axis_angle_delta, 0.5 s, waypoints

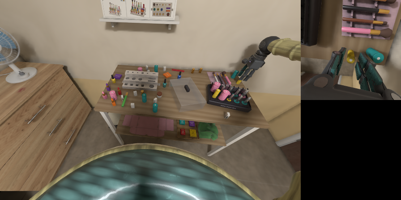R 891 -553 70, 1 0 -100, 99 -11 1, 39. Camera 126 12 582, 63 11 -77, 18 -98 0

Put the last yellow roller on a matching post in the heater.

position: 0.0 -0.1 -0.7; rotation: -0.23 -0.97 -0.09 0.1
